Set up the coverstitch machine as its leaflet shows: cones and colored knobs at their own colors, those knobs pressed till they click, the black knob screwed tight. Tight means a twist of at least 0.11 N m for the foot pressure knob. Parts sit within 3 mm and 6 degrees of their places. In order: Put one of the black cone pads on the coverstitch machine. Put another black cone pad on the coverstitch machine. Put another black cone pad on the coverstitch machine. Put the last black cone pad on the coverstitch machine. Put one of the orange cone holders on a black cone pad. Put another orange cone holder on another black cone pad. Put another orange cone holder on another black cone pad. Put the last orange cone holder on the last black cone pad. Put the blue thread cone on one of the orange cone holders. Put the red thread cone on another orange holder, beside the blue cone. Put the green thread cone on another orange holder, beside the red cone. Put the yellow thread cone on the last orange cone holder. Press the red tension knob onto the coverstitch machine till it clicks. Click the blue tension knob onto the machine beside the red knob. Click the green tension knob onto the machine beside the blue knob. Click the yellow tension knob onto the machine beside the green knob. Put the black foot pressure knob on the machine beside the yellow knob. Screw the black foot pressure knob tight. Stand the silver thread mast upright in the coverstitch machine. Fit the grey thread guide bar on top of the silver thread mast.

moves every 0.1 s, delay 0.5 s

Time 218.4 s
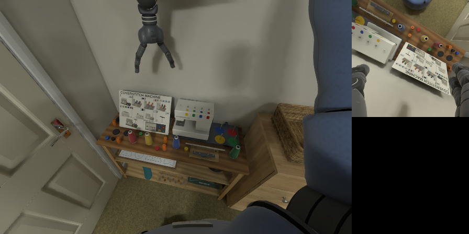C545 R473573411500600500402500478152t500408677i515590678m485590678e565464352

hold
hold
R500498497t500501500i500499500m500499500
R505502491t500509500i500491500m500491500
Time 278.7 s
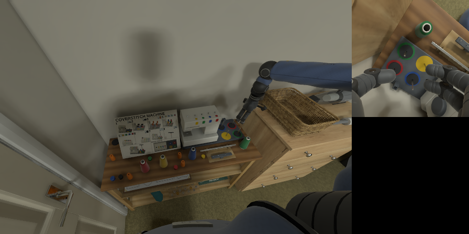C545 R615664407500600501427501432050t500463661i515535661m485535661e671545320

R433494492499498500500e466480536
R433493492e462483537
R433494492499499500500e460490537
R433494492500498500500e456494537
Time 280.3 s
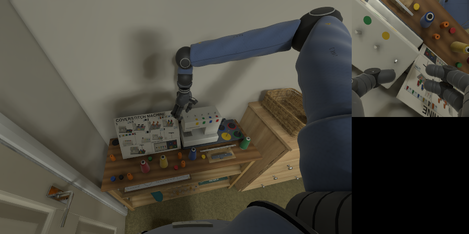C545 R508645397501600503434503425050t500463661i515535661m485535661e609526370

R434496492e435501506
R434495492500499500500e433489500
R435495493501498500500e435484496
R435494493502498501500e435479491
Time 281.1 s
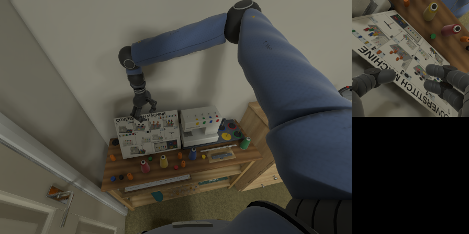C545 R452642391503600502437504423050t500463661i515535661m485535661e554523380

R434501493501498501500
R436509493500498500500
R442524494499499499500
R453536496498501498500
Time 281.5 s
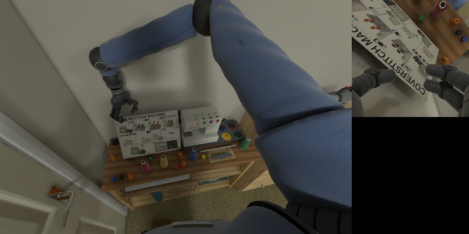C545 R425641389502600504439504421050t500463661i515535661m485535661e526516375

R469545499498502498500
R483547501498503498500e466541486
R494546502498504499500e479543492
R499543502498504500500
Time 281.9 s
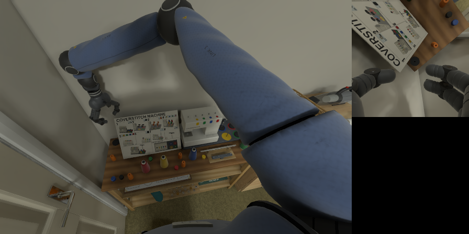C545 R397644387502600504442504419050t500463661i515535661m485535661e500520368

R502541504499504500500
R502538504500505500500
R501535504500506500500
R500533504501505501500
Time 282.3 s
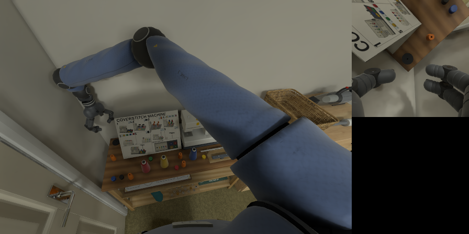C545 R385665387507600498439502421050t500463661i515535661m485535661e478540359

R500531504501505502500
R500528504501505502500
R500525503501505502500
R499524503502505502500
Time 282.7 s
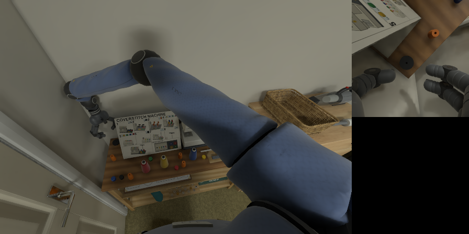C545 R385682389507600495433501426050t500463661i515535661m485535661e474555357

R499522503502505502500
R499522504502505502500
R498525504502506503500
R498526505502506503500
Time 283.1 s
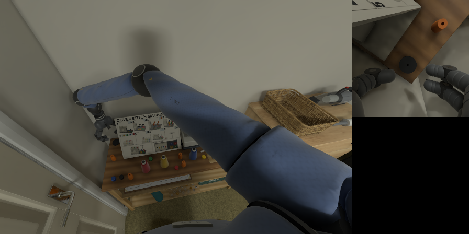C545 R384694391505600495428500430050t500463661i515535661m485535661e474563357

R499524504502504502500e498528491
R500517502502503501500
R501507500
hold
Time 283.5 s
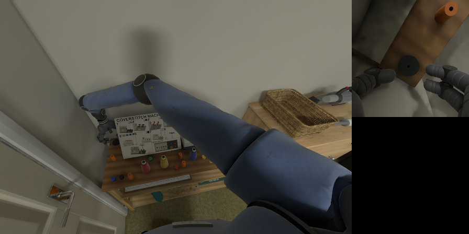C545 R384706393501600497422500437050t500463661i515535661m485535661e473574355

hold
R501499499
R502501498
R504503496500500501500
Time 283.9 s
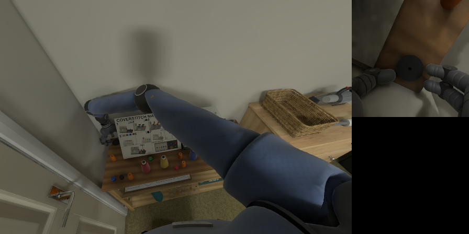C545 R383714394500600499419499441050t500463661i515535661m485535661e473582353

R505505496
R504506498
R501506499
R500502499
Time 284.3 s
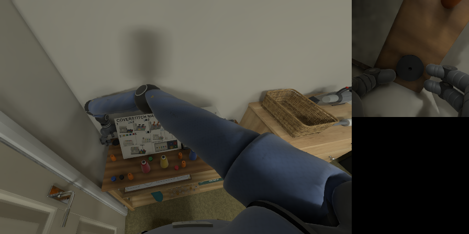C545 R383714395500600499419499441050t500463661i515535661m485535661e473582353

hold
hold
hold
hold
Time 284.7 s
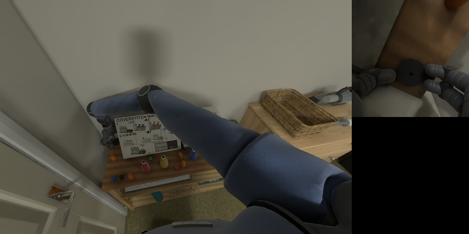C545 R384717394499600499419499441050t500463661i515535661m485535661e475584354

R501499499
R502499499
hold
R502498499
hold
R501499499
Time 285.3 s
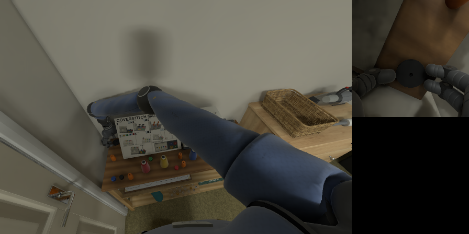C545 R384718394499600499419499441050t500463661i515535661m485535661e475584354

Rt500504498i500497499m500497499
Rt500506498i500495499m500495499
hold
Ri500495499m500495499
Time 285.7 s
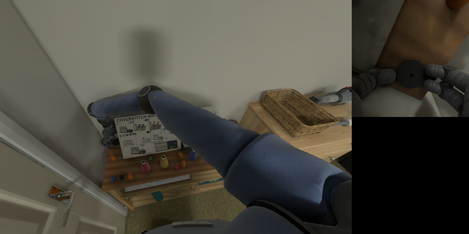C545 R385717394499600499419499441050t500463661i515535661m485535661e476583354

Rt500503499i500499499m500498499
Rt500506498i500497498m500497498
Rt500508497i500496498m500496498
Rt500508497i500495498m500494498
hold
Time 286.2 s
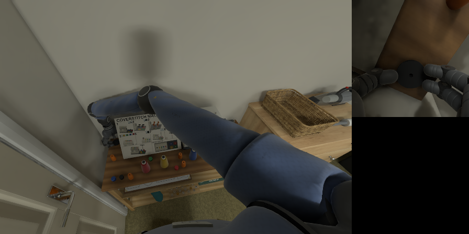C545 R385718394499600499419499441042t500467659i515532661m485532661e476584354

hold
R501497499
R501491499
R501483499
R501470498501498499500
R502460497502496499500
R502457494504492498500
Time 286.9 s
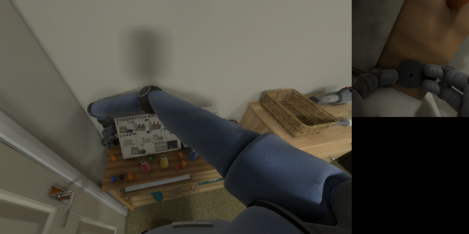C545 R385717394499600499419499441042t500467659i515532660m485533661e476584354

R504460493506490497500
R503463493506490497500e499468504
R502465494504491497500e498470501
R501464494504491497500e497472500
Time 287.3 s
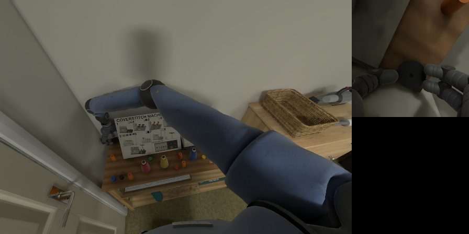C545 R385706393499600501421500439042t500467659i515532660m485533661e479575358

R502463495504492498500
R502460496504493498500
R502458496503493498500
R503453496503494498500e503467500
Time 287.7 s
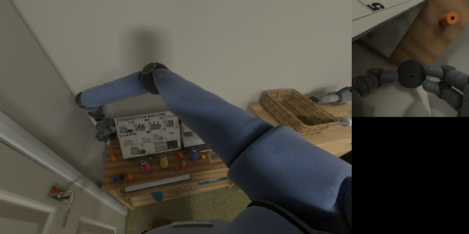C545 R386692392502600509430508429042t500467659i515532660m485533661e481564361

R507451498503495499500e509463502
R516448499502496499500e519462506
R528448501e530462510
R543456504499499500500e539454511
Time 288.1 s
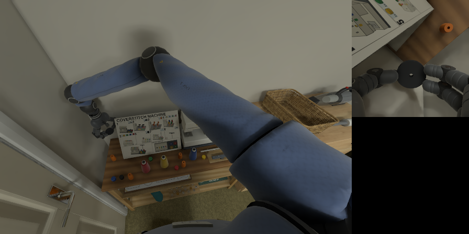C545 R386676390503599515439514422042t500467659i515532660m485533661e483551363

R555468505498500500500e550457513
R564480505498501500500
R567491505497501500500
R568498506496500500500e564496518
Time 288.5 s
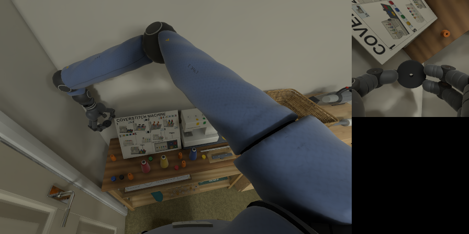C545 R392655390503598520445518419042t500467659i515532660m485533661e488534365

R568501506e563496514
R567501505497500499500e563498511
R567500504497500499500e563499508
R567500505497499499500e562497504
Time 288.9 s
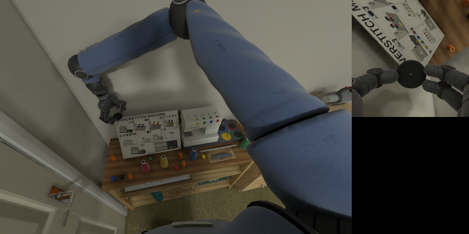C545 R415643392502598519445517418042t500467659i515532660m485533661e509517371

R567500505
R566500505498500500500
R566499505498500500500
R563499505498499500500
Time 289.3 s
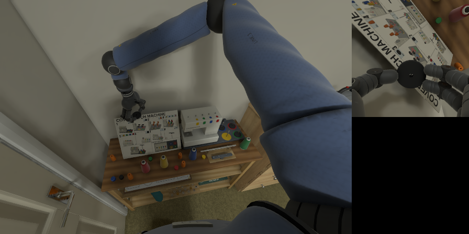C545 R447643394501599515445513417042t500467659i515532660m485533661e544513377

R557499504498499500500
R557499504498500499500
R561499505498500499500
R565499505498499500500
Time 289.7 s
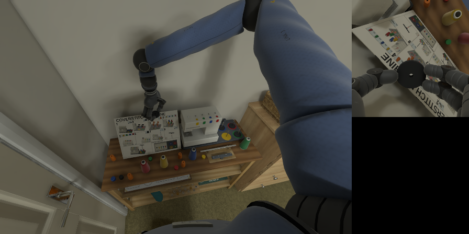C545 R472643397501599513446511417042t500467659i515532660m485533661e565512377

R567500505498499500500e561506477
R567500505498500499500e557504475
R565499505498500499500e552505474
R565499505e553507471
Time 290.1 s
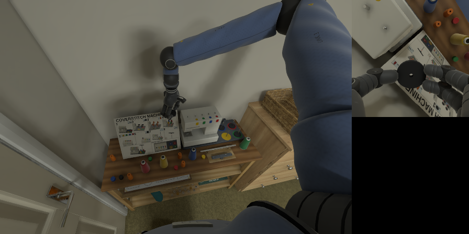C545 R501644399500600510447508416042t500467659i515532660m485533661e597515371

R566498505498499500500e551510469
R566498505e549510467
R566499505498500500500e545510467
R566500505e541511467
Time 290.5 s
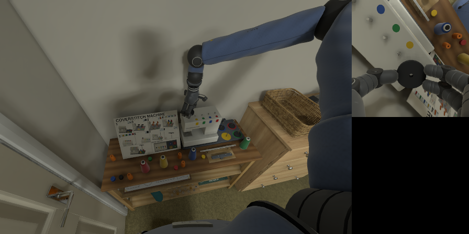C545 R529644402499600507448505415042t500467659i515532660m485533661e622517360

R565503504498500500500e538514468
R563511503e533518471
R560521502499500499500e526517476
R552535500499501499500
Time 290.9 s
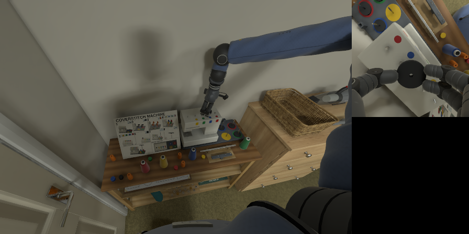C545 R555644404498600504448503414042t500467659i515532660m485533661e639519350

R540547499499501499500
R528555497499501499500
R516557496500502499500e497522508
R507553496500502499500e495522510
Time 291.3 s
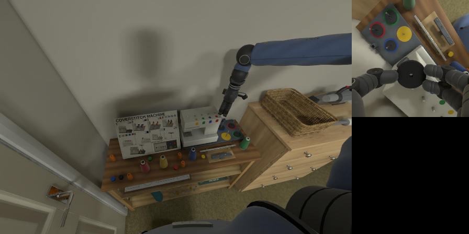C545 R582648406497600502449500414042t500467659i515532660m485533661e656525336

R502545497500502499500e495526510
R500536496501502499500e499529505
R500526497e501526501
R500517497501501500500e501520500
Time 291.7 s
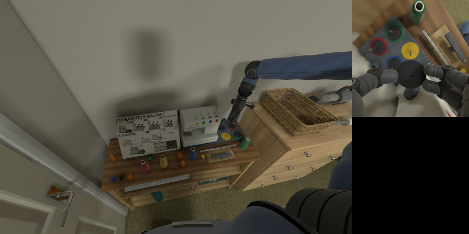C545 R599673405498600499447498415042t500468659i515532660m485533661e661536332

R499506498
R498499499
hold
hold
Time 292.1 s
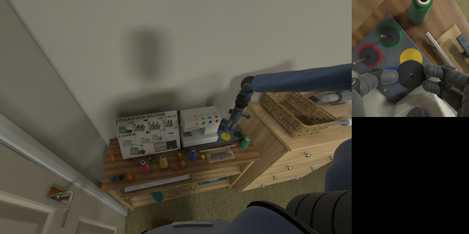C545 R600689404499600498445498417042t500468659i515532660m485533661e660545335

hold
hold
R498498499
hold
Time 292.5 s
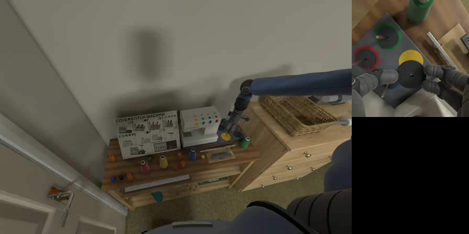C545 R600692404499600499444498417042t500468659i515532660m485533661e660549334

R498498499
hold
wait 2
R499501499
R498503498e499509501
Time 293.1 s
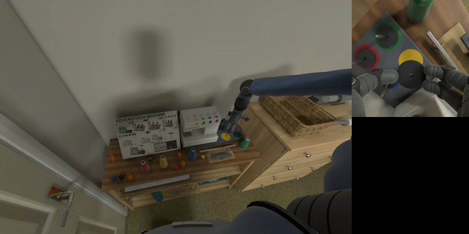C545 R600692404499600499444498417042t500468659i515532660m485533661e660549335

R498504498e500511500
R499504499e501512500
R499503499
R499503498
R499502499
hold
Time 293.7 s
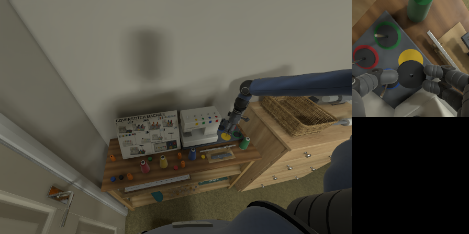C545 R599693404499600499444498417042t500468659i515532660m485533661e660550335

hold
R499500498t500508496i500495499
R499507498
R499515499
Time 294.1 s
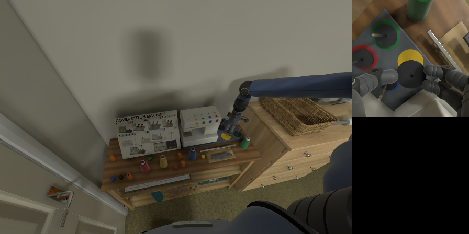C545 R599694404499600499444498417042t500468659i515532660m485533661e660553334

R500522499
R499524499
R499523498
R499519499
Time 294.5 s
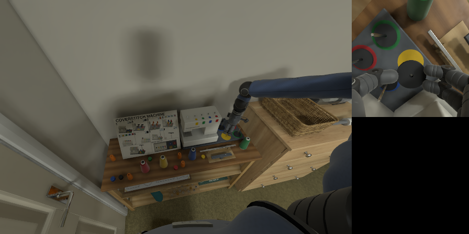C545 R599696404499600499444498417042t500468659i515532660m485533661e660554335

R499515499
R499510498
R499505498
R499500499
